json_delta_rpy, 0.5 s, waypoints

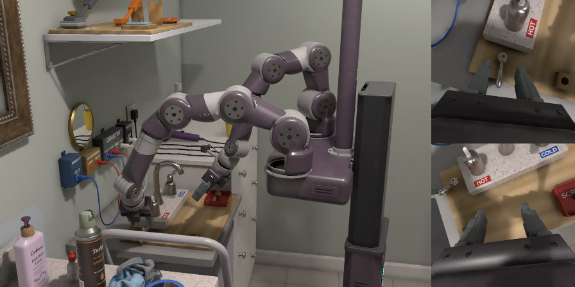R 409 -1 131, 60 -4 -80, -6 -100 1, 64. L 545 177 83, 19 -59 -78, -95 -30 0, 46. Base. Camera -241 1446 782, 36 -89 -29, -93 -38 -1

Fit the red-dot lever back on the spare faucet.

{"right": {"position": {"x": -7.0, "y": -3.4, "z": 0.1}, "rotation": {"roll": -0.2, "pitch": 0.4, "yaw": -0.1}}, "left": {"position": {"x": 2.0, "y": -4.5, "z": -2.9}, "rotation": {"roll": -1.9, "pitch": -0.7, "yaw": 0.0}}, "base": {"forward": 0.0, "left": -0.2, "turn_left": 0.0}}
